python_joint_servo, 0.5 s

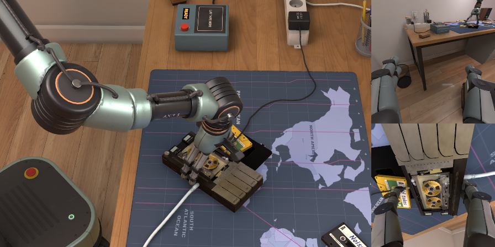R joints -17 61 77 77 -69 160, 331 -561 38, 2 18 -98, -100 -5 -2, 122, tips 0 -76 145, 12 61 150, -12 63 150. L joints 28 32 22 102 -94 -37, 502 356 78, 33 -90 -27, -94 -33 -4, 126, tips 0 75 145, 12 -74 147, -12 -74 147. Torso joints 757. Camera -249 -1206 1137, 42 52 -75, 75 -66 -4
right.servo_j([-0.297, 1.069, 1.346, 1.340, -1.204, 2.800])
right.gripper.move(0.122)
right.move_thumb(0.000, -0.076, 0.145)
right.move_index(0.012, 0.061, 0.150)
right.move_middle(-0.012, 0.063, 0.150)
left.servo_j([0.484, 0.555, 0.388, 1.775, -1.637, -0.643])
left.gripper.move(0.126)
left.move_thumb(0.000, 0.075, 0.145)
left.move_index(0.012, -0.074, 0.147)
left.move_middle(-0.012, -0.074, 0.147)
torso.move(0.757)

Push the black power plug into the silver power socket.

right.servo_j([-0.244, 1.022, 1.308, 1.274, -1.280, 2.799])
right.gripper.move(0.125)
right.move_thumb(0.000, -0.071, 0.147)
right.move_index(0.012, 0.069, 0.147)
right.move_middle(-0.012, 0.071, 0.147)
left.servo_j([0.474, 0.555, 0.409, 1.780, -1.632, -0.631])
